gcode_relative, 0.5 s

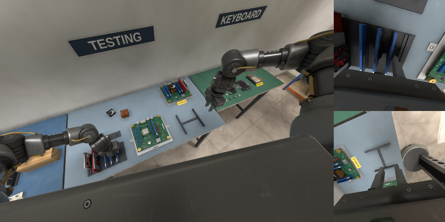R 442 -339 268, 0 0 -100, -99 -13 0, 28. L 361 288 35, 0 0 -100, 20 -98 0, 18. Base. Camera 119 -14 814, 53 -11 -84, -20 -98 0

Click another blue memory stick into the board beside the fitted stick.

T2 G91 G1 X0.3 Y-0.6 Z-0.9 A0.0 B0.0 C0.0 S0.0
